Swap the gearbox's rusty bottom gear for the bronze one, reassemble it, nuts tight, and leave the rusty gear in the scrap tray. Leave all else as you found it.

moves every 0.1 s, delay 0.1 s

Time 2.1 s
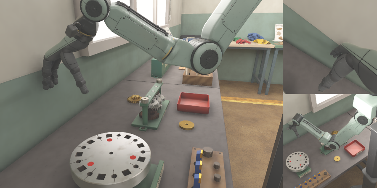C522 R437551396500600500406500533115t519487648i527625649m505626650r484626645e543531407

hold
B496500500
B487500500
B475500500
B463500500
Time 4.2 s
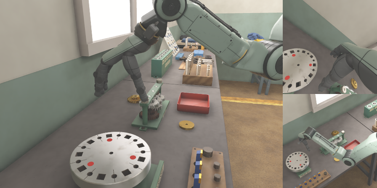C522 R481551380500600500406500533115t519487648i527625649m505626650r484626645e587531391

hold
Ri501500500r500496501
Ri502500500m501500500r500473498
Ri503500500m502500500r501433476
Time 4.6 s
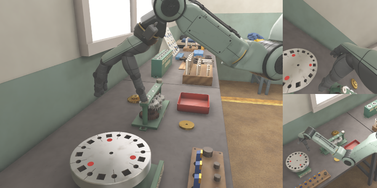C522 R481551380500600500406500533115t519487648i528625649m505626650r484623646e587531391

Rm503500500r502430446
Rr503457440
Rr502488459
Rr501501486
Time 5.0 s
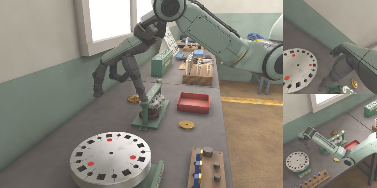C522 R481551380500600500406500533115t519487647i530625649m508626650r486548589e587531391

Rr500500495
R501500503500501500500t500502501i500495501m500498500
R505500513500503500500t500506501i500492501m500494500
R509500525500505500500t500509501i500490500m500491500
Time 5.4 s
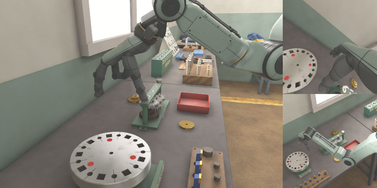C522 R482551381500600500406500535115t519488648i530622650m508625650r486548580e587531391

R513499537500507500500t500511501i500490500m500489500
R517499546500508500500t500509501i500490500m500489500
R519500550500509500500t500506500i500490500m500489500
R518501550500509500500t500504499i500489500m500490500
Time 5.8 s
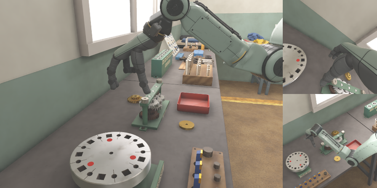C522 R488551399500600500411500545090t520501651i530608650m508611650r486548579e592534396

R518500550500509499500t500503498i500489500m500490500
R519500550501509499500t500506499i500489500m500489500
R518500550501508500500t500508500i500489500m500489500
R518501550501508500500t500510500i500495500m500489500
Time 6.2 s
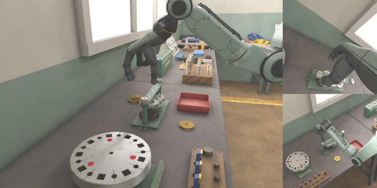C522 R497551421500600500417500556071t520507649i530594650m508598650r486548579e598537404

R518500550500509499500t500511500i500496500m500495500
R519500550500509499500t500511500m500496500
R518500550501509500500t499500500m500499500
R518500550501509500500t500509499i500494499m500493499r500500499
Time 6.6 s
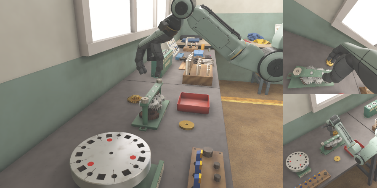C522 R505551443500600499426501567051t520519649i530589650m508589650r486548579e602539410

R519499550501509500500t500501500i501500500m500499500r500500501
R519500550501508499500t500505500r500500501
R518500549501508499500i500503500
R516500545501508500500
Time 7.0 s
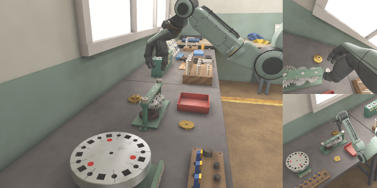C522 R514551466500600499435501576047t519522649i531588650m508588650r486548580e604539417

R512500534501507500500m500501500
R508500522501506500500
R504499510
hold
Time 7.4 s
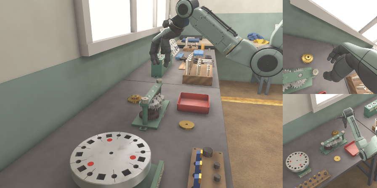C522 R519551479500600500443500582046t519523649i530589650m508589650r486548580e605538422

R499500499500500500500
hold
hold
hold
hold
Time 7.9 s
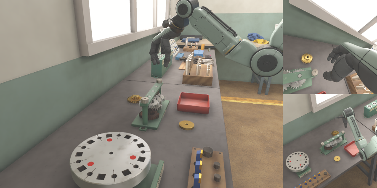C522 R518551479500600500443500582046t519523649i530589650m508589650r486548580e604538422

R500501496500505500500t500503500i500499500m500498500
R499503492500509500500t500505500i500496500m500496500
R498504490500510500500t500504500
R498504489500510500500t500504499i500499500r500500499
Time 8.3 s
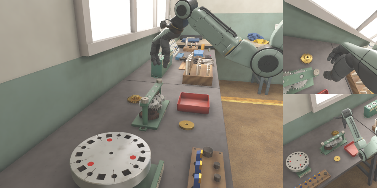C522 R518552477500600500450500587040t519527649i530586650m508586650r486548580e604538421

R497506487500510499500t501511498i500496500m500495499r500500497
R497510485500510499500t500501500i500501500m500499500r500500499
R498515488500511500500t500504499i500497499m500497499r500500499
R499520492500511500500t499494501i500501500m500502500r500500502
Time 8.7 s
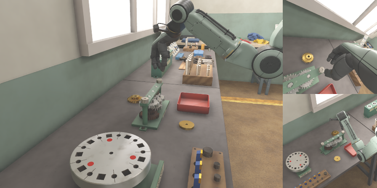C522 R517556471500600500465500594032t520533648i530584650m508583649r486548578e603538417

R499517496500510500500
R499512499500510500500m500502501
R500510500500510500500
R500509500500509500500
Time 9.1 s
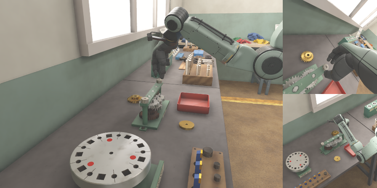C522 R517563470500600500481500598037t519528649i530584650m508584650r486548580e602538415

R500505500500506500500
hold
hold
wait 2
R499504500
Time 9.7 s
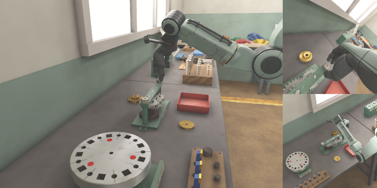C522 R517564470500600500488500599037t519528649i530584650m508584650r486548580e601538415

R499508501
R499509501
R499508501
R499505500
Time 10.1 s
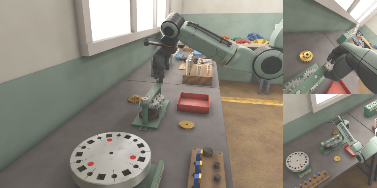C522 R516567470500600500488500599037t519528649i530584650m508584650r486548580e602538415

R500502500
hold
hold
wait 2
R499501500
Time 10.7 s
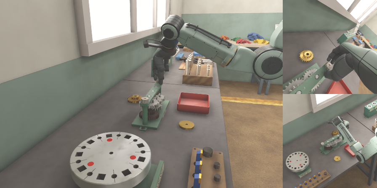C522 R516569470500600500488500599037t519528649i530584650m508584650r486548580e602538415

hold
hold
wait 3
R501501500501500500500
R501502500
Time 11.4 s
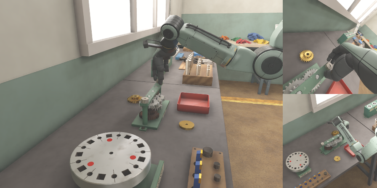C522 R516569470500600500488500599037t519528649i530584650m508584650r486548580e602538415

hold
hold
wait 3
R501500501t500503500i500498500m500496500
R501499503t500505500i500496500m500495500
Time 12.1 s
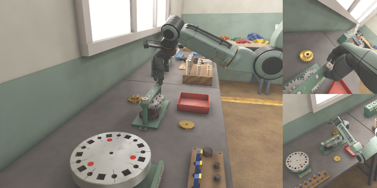C522 R516569470500600500488500599037t519528649i530584650m508584650r486548580e602538415

Rm500495500
Rt500504500i500496500m500495500
R501500500t500504500i500496500m500495500
Ri500496500m500495500
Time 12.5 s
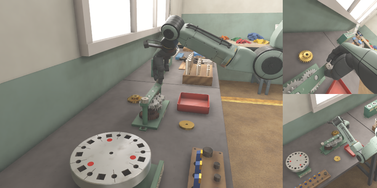C522 R516569471500600501488499599026t520534649i530580650m508577650r486548580e602538415

Rt500504500i500496500m500494500
Rt500498500i500496500m500499499
Ri500496500m500500499
Rt500506499i500499500m500496499
Rt501517496i499494498m500490497r500500497
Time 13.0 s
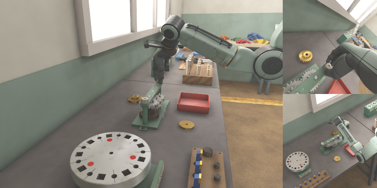C522 R517569471500600501488499599023t520534649i531575650m508575650r486548580e602538415

Rt501519495i499493497m499490496r500500496
Rt501522493i499491497m499488495
Rr500500496
hold
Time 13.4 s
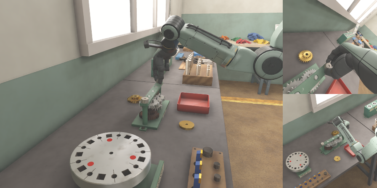C522 R517569471500600501488499599018t520537648i531574649m508573650r486548576e602538415

Ri498491497r500500497
Rt501520494r500501497
hold
Rr500501497
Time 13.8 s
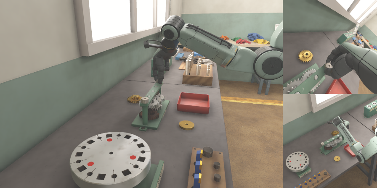C522 R517569471500600501488499599018t520537648i531574649m508573650r486549573e602538415

hold
Rr500501497
R500500500500498500500
R500499500500488500500
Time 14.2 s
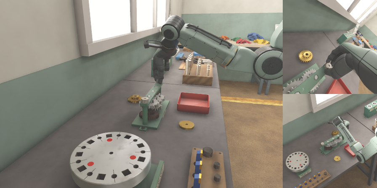C522 R517569471500600501488499599018t520537649i530574649m508573650r486550569e602538415

R500499500500478500500r500501499
R500500500500474500500t501522493m500488495
R500500500500473500500t502525492i498489497m500487494
R500500500500473501500t502528490i498488496m499485493
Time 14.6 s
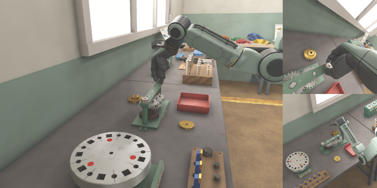C522 R516569471501600501461500592018t520537649i530574649m508573650r486551568e608540415

R500499500500475501500t502529489i498487496
R500499500500484500500
hold
Rt502526491i499489496m500486494
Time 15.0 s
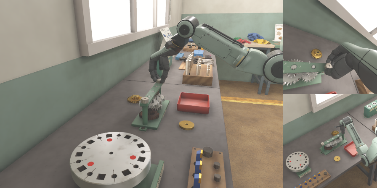C522 R517569471500600501432499573017t520537648i530574650m507573650r486551567e613542416

Rt501520494i499492497m500489495
Rt501515496i499494498m500491497
Rt500505499i499498500m500497499
Rt500501500i499500500m499500500
Rt500500499i500501500m500501500
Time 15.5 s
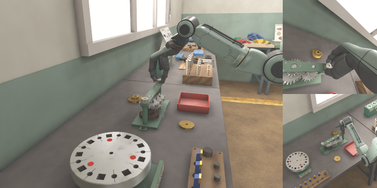C522 R516569471500600501432499573019t519536649i530575650m508573650r486551567e613542416

hold
Rt500500499i500501500m500501500
Rt500498500i500503500m500503499
Rt500494500i500507500m500509499r500499503
Rt500493500i500507500m500509499r500498507
Rt500496500r500497508
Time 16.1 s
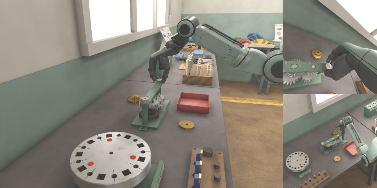C522 R516568471500600501432499573027t519532648i530579650m507578650r486551568e613542416

Rm501502500r500498508
hold
Rr500500503
hold
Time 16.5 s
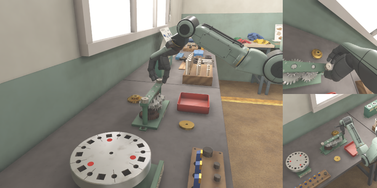C522 R516568471500600501432499573037t519528648i530583650m508584649r486548578e613542416

Rr500500501
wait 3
R500500502
R500500512
R498500522
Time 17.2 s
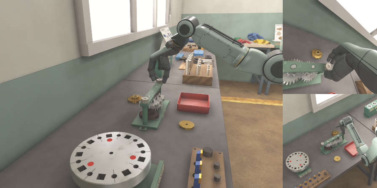C522 R516569472500600501432499573037t519528648i530583650m508584649r486548579e613542416

R493500523
R487499518t500503500
R481500508t502506500
R478500498t504506500
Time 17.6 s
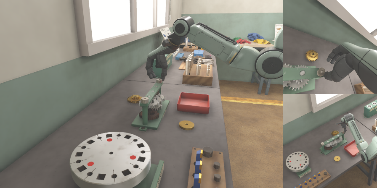C522 R513568481500600501432500573040t516525649i530584650m508584649r486548579e608540421

R482500486t506505500
R491500478t507501500
R503501478t506497501
R513501482t503494501
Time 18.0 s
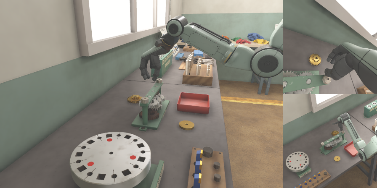C522 R507568475500600501431500573029t521536647i530584650m508584650r486548579e604538421

R520501492t500492502
R521501502t497492501
R516501512t494493501
R509501519t492497500
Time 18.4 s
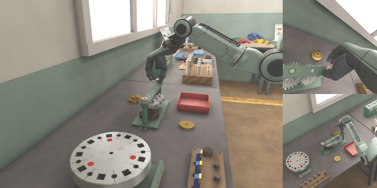C522 R515568473500600501432499573039t526526649i530584650m508584649r486548579e610541417

R497500520t493501500
R488499518t495505499
R481500508t498507499
R479499498t502508499
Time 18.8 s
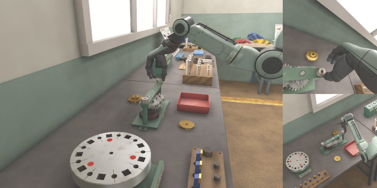C522 R513568481500600501432500573042t515523649i530584650m508584649r486548579e608540421

R484499487500501501500t505506500
R491499479t508503500
R503500477t507498501
R513501481t505493502
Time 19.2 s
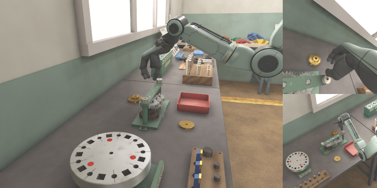C522 R507568476499600501432499573028t519537647i530584650m508584649r486548579e604538421

R520502491t501489502
R522502501t498489502
R517501512t494490501
R510502520t493495500
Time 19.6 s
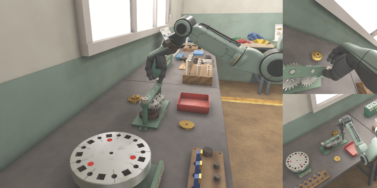C522 R514568473499600501432499573038t525527649i530584650m508584649r486548579e610541417

R498501521t493500500
R488501517t495504499
R481500508t498506499
R479499498t502509499
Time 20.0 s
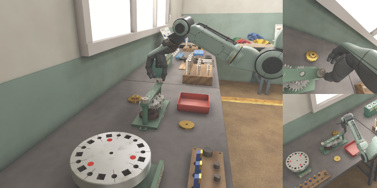C522 R513568481500600500432500573044t514521649i530584650m508584649r486548579e608540421

R483499486t505507500
R490500478t509504501
R503501476t509498502
R514502480t507494502
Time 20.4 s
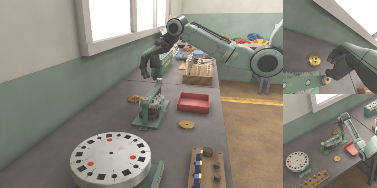C522 R507567476499600501432499573029t518536647i530584650m508584649r486548579e604538421

R521502491t503491502
R522501502t499491501
R517501512t495492501
R510501519t493496500
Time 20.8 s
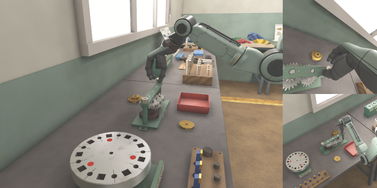C522 R515568473499600501432499573038t526527649i530584650m508584649r486548579e610541417

R498501521t493501499
R488500518t495504499
R481499509t498507499
R478499498t501507499
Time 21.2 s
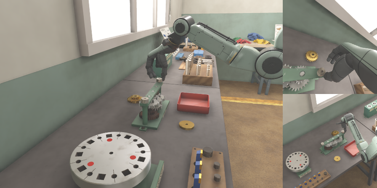C522 R513568481500600500432499573042t516523649i530584650m508584649r486548579e608540421

R483500486t504505500
R491501478t506503500
R503501477t505499501
R514500481t504496501
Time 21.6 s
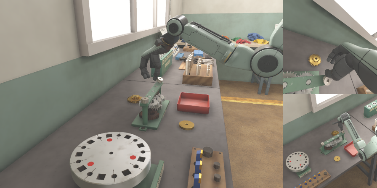C522 R507567475500600501432499573031t519534647i530584650m508584649r486548579e604538421

R523500489t501495501
R525499495t499495501
R516500499
R505500500t498499500
